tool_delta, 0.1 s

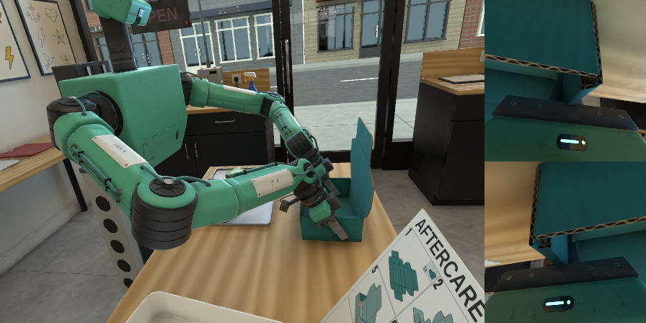R 217 498 638, 54 83 -11, 21 0 98, 9. L 265 498 863, 54 83 -11, 20 0 98, 10. Base. Camera 525, -4 38 92, 99 11 0

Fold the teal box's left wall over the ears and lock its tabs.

R502498506500497500497 L507501514500498502491 B500500500
